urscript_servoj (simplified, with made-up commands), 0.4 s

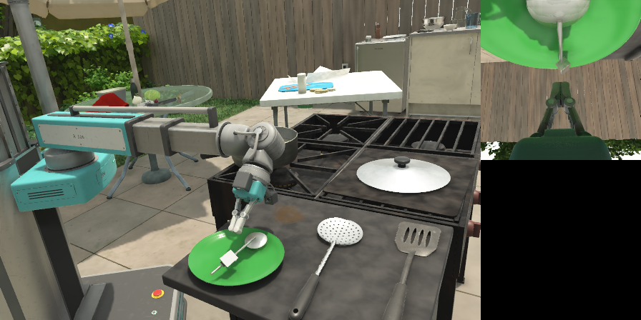R joints 33 87 124 -46 -94 -86, 540 -486 838, -46 -56 -69, 78 -63 0, 0. Torso joints 472. Camera 541 -1125 1219, 3 94 -35, 99 -8 -11
servoj([0.5749, 0.087, 0.124, -0.8092, -1.6467, -1.4986])
rq_move(255)
set_torso([0.472])

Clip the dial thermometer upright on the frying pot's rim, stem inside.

servoj([0.5781, 0.087, 0.124, -0.7996, -1.6439, -1.5003])
rq_move(124)
set_torso([0.474])
